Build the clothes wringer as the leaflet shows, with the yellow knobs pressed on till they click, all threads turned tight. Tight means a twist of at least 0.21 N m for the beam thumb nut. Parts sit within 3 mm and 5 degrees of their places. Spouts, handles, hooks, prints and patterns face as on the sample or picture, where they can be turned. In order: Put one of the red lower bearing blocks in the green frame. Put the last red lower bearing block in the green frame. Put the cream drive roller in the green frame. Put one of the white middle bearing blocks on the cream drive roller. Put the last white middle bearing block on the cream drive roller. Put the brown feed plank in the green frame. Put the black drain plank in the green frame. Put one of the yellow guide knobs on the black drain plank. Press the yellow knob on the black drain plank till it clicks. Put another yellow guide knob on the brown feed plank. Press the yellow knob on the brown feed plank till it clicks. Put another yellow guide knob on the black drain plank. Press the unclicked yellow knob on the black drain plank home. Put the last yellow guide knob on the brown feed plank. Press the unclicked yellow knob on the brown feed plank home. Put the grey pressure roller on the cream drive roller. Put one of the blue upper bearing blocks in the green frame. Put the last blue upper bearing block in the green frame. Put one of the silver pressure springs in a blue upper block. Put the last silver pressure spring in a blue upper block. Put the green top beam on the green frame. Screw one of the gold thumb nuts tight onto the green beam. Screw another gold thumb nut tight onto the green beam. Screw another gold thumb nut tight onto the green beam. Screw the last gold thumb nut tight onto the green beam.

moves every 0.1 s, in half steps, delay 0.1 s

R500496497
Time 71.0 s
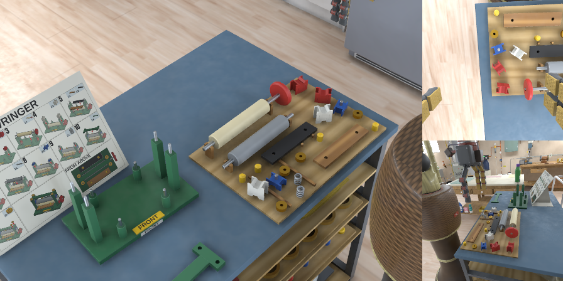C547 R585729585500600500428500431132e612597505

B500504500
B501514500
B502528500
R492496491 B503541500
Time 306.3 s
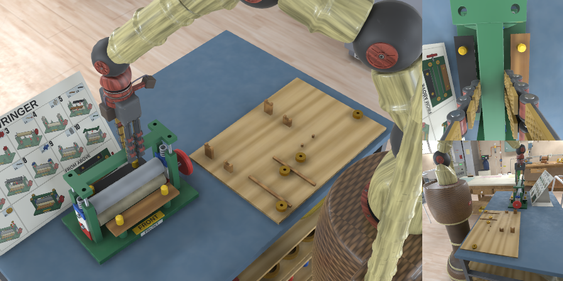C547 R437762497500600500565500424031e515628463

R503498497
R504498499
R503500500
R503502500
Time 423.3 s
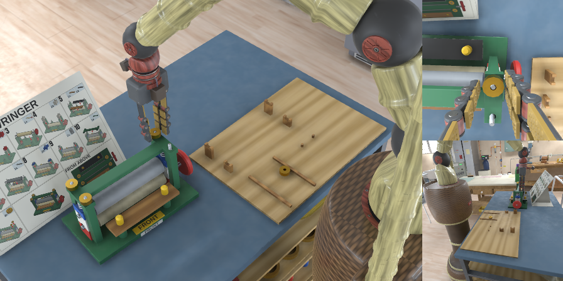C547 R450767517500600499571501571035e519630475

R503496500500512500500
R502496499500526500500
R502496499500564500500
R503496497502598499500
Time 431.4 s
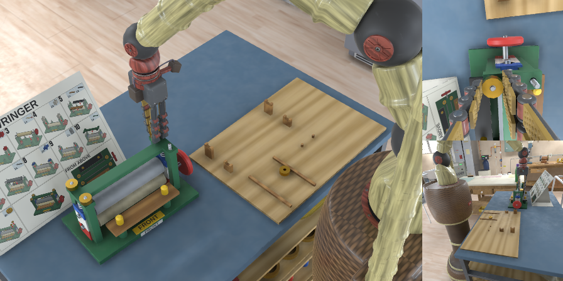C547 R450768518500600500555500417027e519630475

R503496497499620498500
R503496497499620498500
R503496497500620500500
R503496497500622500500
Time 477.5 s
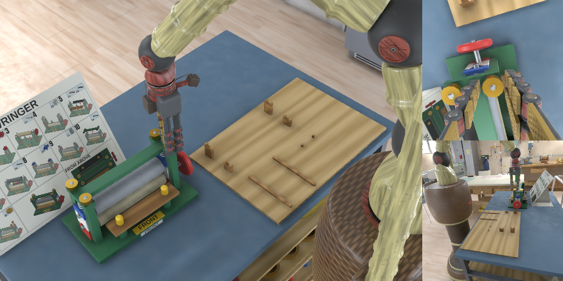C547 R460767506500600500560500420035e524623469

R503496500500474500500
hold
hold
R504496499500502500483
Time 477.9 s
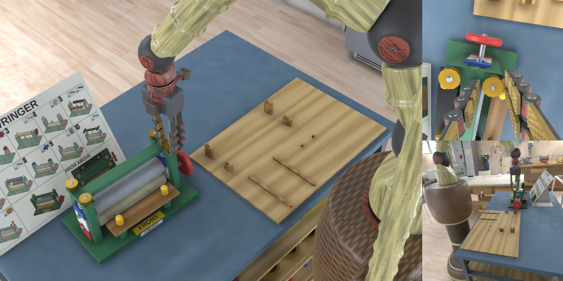C547 R460767506500600500581500442035e524623469

R504496499500504500500
R503496500500512500500
R503498500500526500500
R503498500500558500500
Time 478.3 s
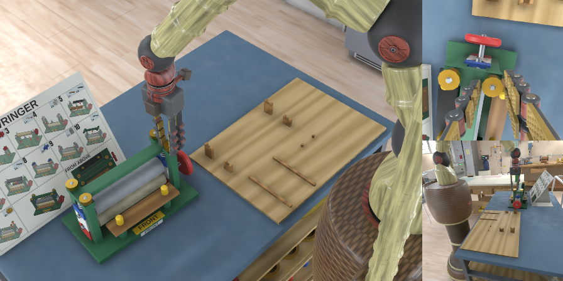C547 R460767506500600500579500439031e524623469

R504498499501590502500
R504498499501606502500
R504498499500610500500
R504498499500610500500
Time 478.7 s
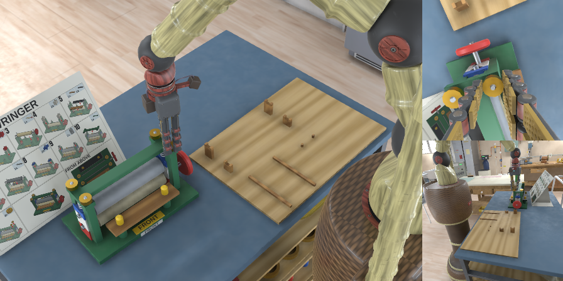C547 R460767506500600501533501406028e524623469

R504498499500610500500
R504498499500610500500
R503498497501610502500
R503498497501610502500
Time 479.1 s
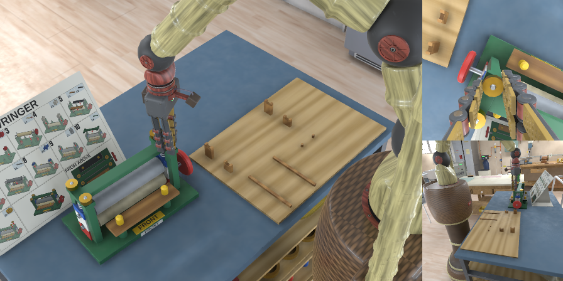C547 R460767506500600500454500411027e524623469

R503498497500610500500
R502498499500610500500
R502498499500610500500
R502498499500610500500
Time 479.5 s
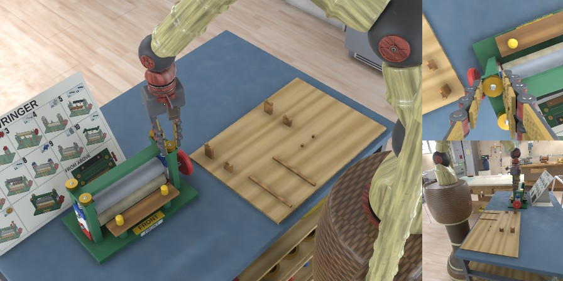C547 R460767506500600500402500482027e524623469

R502496499500610500500
R502496499501610502500
R502496499501610502500
R502498499500610500500
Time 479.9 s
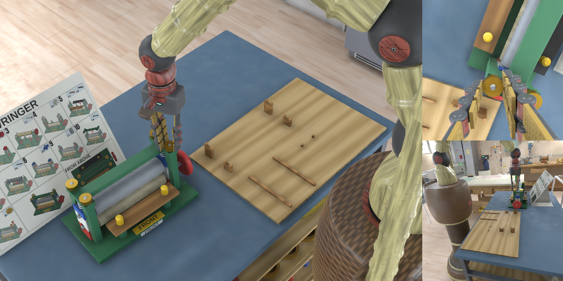C547 R460767506500600500414500550027e524623469

R500496500500604500500
R503496500500568500500
hold
R506496501501508502500
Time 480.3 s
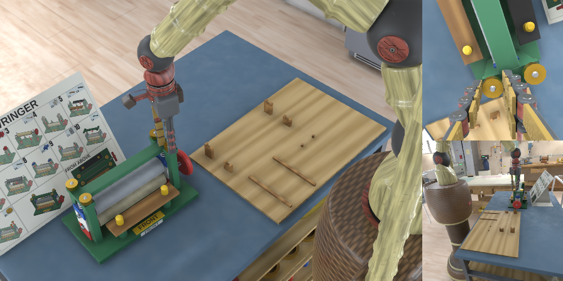C547 R460767506500600500464500593028e524623469

hold
hold
R506496501500502500511
Re499522498
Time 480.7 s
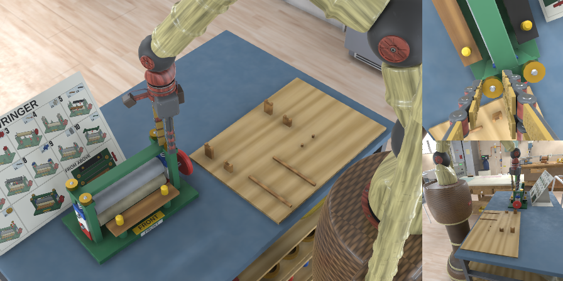C547 R460767506500600500465500594027e524623469

Re499522498
hold
hold
R503496500
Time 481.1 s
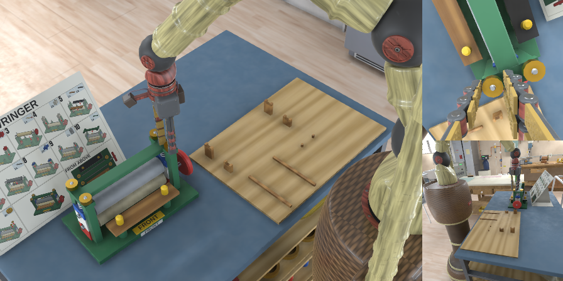C547 R460767506500600500466500594034e525624469

hold
hold
hold
R503488500
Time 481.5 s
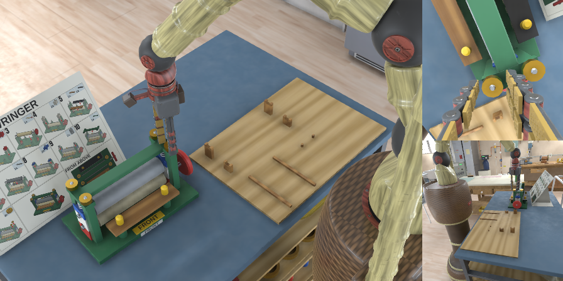C547 R460767506500600500466500594039e525624469

R503476500
R504464499
R504456499
R503460497500498500500
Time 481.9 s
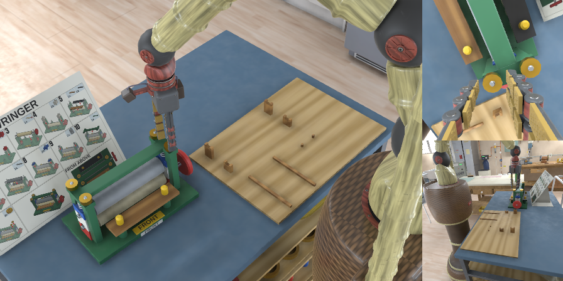C547 R460761506500600500466500594039e528620467

R502468499
R503482500
hold
hold
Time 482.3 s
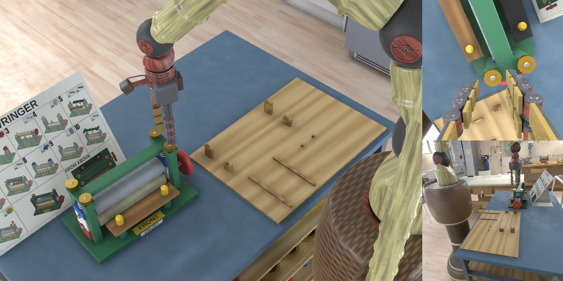C547 R460757506500600500465500594039e529619466

hold
R511480494500484500540
R520462489500466500540
R524450486500448500540
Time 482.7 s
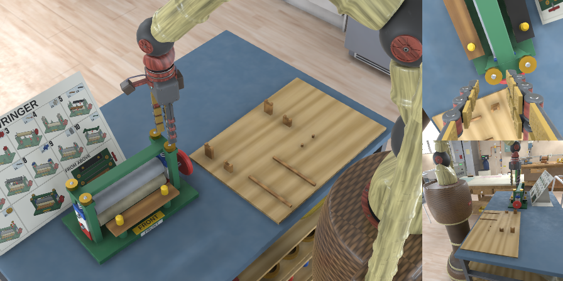C547 R461755505500600500458500591039e530618466

R527448486500438500540
R524452488500432500540
R521456491500432500540
R520458489499432498540
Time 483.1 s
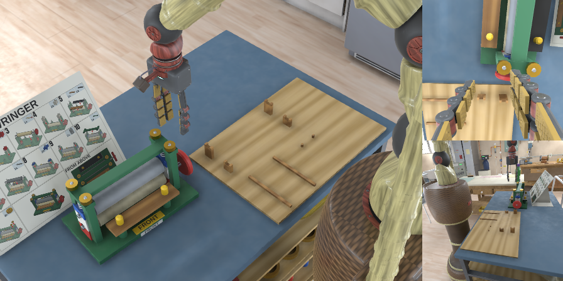C547 R466744502499600501418499558058e538610461

R521454488499430498540
R524452488499430498540
R526450487500434500534
R526452487500446500500
